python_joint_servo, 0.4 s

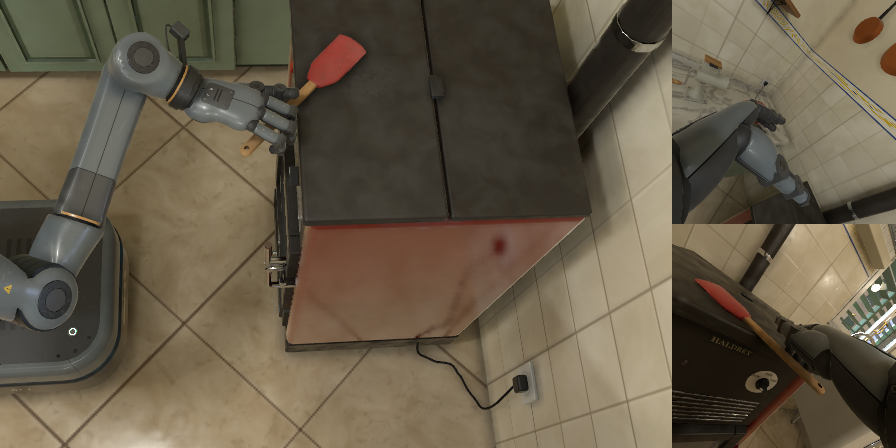R joints 32 10 -57 98 -33 -97 79, 568 12 931, 43 -15 -89, 82 -33 46, 0, tips 67 95 80, 27 81 105, 6 85 111, -16 79 106. L joints -22 92 78 132 -114 90 -41, 432 329 1353, 95 -22 -24, -20 -97 10, 96, tips 17 13 122, 29 -106 124, 6 -107 125, -18 -107 121. Torso joints 640. Camera 528 -543 1997, 12 35 -93, 99 -7 10
right.servo_j([0.557, 0.167, -0.996, 1.710, -0.567, -1.696, 1.384])
right.gripper.move(0.000)
right.move_thumb(0.067, 0.095, 0.080)
right.move_index(0.027, 0.081, 0.105)
right.move_middle(0.006, 0.085, 0.111)
right.move_ring(-0.016, 0.079, 0.106)
left.servo_j([-0.377, 1.602, 1.356, 2.304, -1.992, 1.577, -0.716])
left.gripper.move(0.096)
left.move_thumb(0.017, 0.013, 0.122)
left.move_index(0.029, -0.106, 0.124)
left.move_middle(0.006, -0.107, 0.125)
left.move_ring(-0.018, -0.107, 0.121)
torso.move(0.640)

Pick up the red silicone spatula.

right.servo_j([0.585, 0.010, -1.029, 1.582, -0.646, -1.884, 1.467])
right.move_thumb(0.066, 0.096, 0.079)
left.servo_j([-0.377, 1.605, 1.357, 2.304, -1.991, 1.578, -0.715])
